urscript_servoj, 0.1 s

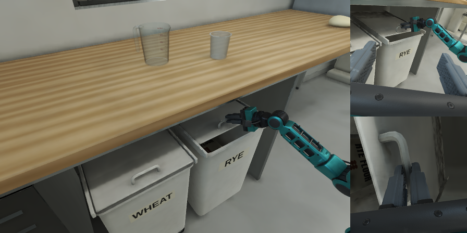R joints -14 17 44 114 29 -49 92, 393 -572 715, 80 -43 -41, 31 -30 90, 12. L joints 26 23 -9 108 -72 80 -50, 412 62 885, -5 -100 -7, -100 5 3, 94. Torso joints 13. Camera 457 176 1274, 20 -77 -61, -97 -23 -2
servoj([-0.2395, 0.3041, 0.7683, 1.9890, 0.5064, -0.8468, 1.6094]) # right
rq_move(223) # right
servoj([0.4462, 0.3976, -0.1649, 1.8823, -1.2511, 1.3914, -0.8647]) # left
rq_move(0) # left
set_torso([0.013])

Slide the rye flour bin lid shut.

servoj([-0.2389, 0.3050, 0.7693, 1.9914, 0.5066, -0.8462, 1.6092]) # right
rq_move(254) # right
